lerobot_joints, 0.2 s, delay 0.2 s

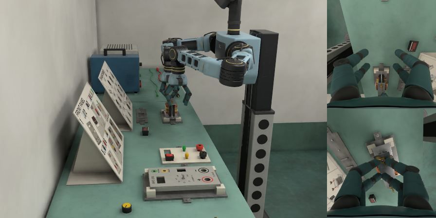R joints 81 25 -88 113 82 -92 -74, 372 -23 112, 0 -1 -100, -95 30 -1, 8, tips 18 -9 131, 19 15 130, -19 7 127, -19 -7 127. L joints 78 70 -74 132 -90 96 60, 364 236 161, 0 0 -100, 100 -1 0, 55, tips 19 36 131, 19 -35 131, -19 -35 131, -19 36 131. Torso joints 726. Base. Camera 581 1778 635, -9 -95 -31, -100 10 1
{"right_j1.pos": 81.4, "right_j2.pos": 24.9, "right_j3.pos": -87.5, "right_j4.pos": 113.1, "right_j5.pos": 81.9, "right_j6.pos": -92.3, "right_j7.pos": -74.4, "right_grip.pos": 7, "right_thumb_x.pos": 17.8, "right_thumb_y.pos": -9.2, "right_thumb_z.pos": 130.9, "right_index_x.pos": 18.6, "right_index_y.pos": 15.1, "right_index_z.pos": 130.5, "right_middle_x.pos": -18.6, "right_middle_y.pos": 7.0, "right_middle_z.pos": 127.3, "right_ring_x.pos": -18.6, "right_ring_y.pos": -6.6, "right_ring_z.pos": 127.4, "left_j1.pos": 78.4, "left_j2.pos": 70.3, "left_j3.pos": -73.9, "left_j4.pos": 131.7, "left_j5.pos": -89.9, "left_j6.pos": 96.3, "left_j7.pos": 60.5, "left_grip.pos": 49, "left_thumb_x.pos": 18.6, "left_thumb_y.pos": 36.0, "left_thumb_z.pos": 130.5, "left_index_x.pos": 18.6, "left_index_y.pos": -35.4, "left_index_z.pos": 130.9, "left_middle_x.pos": -18.6, "left_middle_y.pos": -35.3, "left_middle_z.pos": 130.7, "left_ring_x.pos": -18.6, "left_ring_y.pos": 35.8, "left_ring_z.pos": 131.0, "t1.pos": 726.4, "forward.pos": 0.0, "left.pos": 0.0, "turn_left.pos": 0.0}

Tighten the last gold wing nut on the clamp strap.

{"right_j1.pos": 81.2, "right_j2.pos": 25.5, "right_j3.pos": -87.3, "right_j4.pos": 112.4, "right_j5.pos": 82.0, "right_j6.pos": -92.0, "right_j7.pos": -55.1, "right_grip.pos": 0, "right_thumb_x.pos": 18.0, "right_thumb_y.pos": -3.7, "right_thumb_z.pos": 128.7, "right_index_x.pos": 18.6, "right_index_y.pos": 11.4, "right_index_z.pos": 129.4, "right_middle_x.pos": -18.6, "right_middle_y.pos": 4.2, "right_middle_z.pos": 125.9, "right_ring_x.pos": -18.6, "right_ring_y.pos": -3.9, "right_ring_z.pos": 126.1, "left_j1.pos": 78.4, "left_j2.pos": 70.3, "left_j3.pos": -73.9, "left_j4.pos": 131.7, "left_j5.pos": -89.8, "left_j6.pos": 96.3, "left_j7.pos": 60.5, "left_grip.pos": 50, "left_thumb_x.pos": 18.6, "left_thumb_y.pos": 36.2, "left_thumb_z.pos": 130.5, "left_index_x.pos": 18.6, "left_index_y.pos": -35.8, "left_index_z.pos": 131.0, "left_middle_x.pos": -18.6, "left_middle_y.pos": -35.6, "left_middle_z.pos": 130.7, "left_ring_x.pos": -18.6, "left_ring_y.pos": 36.4, "left_ring_z.pos": 131.0, "t1.pos": 726.1, "forward.pos": 0.0, "left.pos": -0.2, "turn_left.pos": 0.0}
